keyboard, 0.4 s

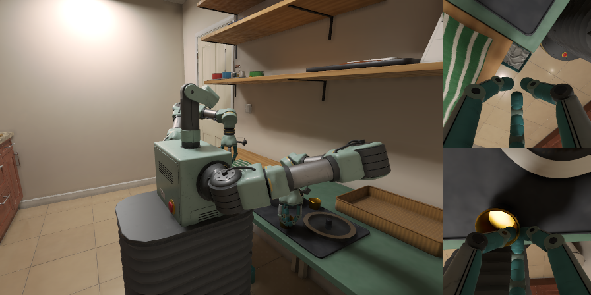R 266 501 814, 0 100 0, -7 0 -100, 1, tips 0 -10 147, 7 5 146, -6 5 146. L 40 366 1178, 0 100 0, 2 0 -100, 12, tips 0 14 147, 12 -7 147, -12 -7 147. Base. Camera 546, 0 24 97, 100 -1 0

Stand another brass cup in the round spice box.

R> r23 x1 L> x1
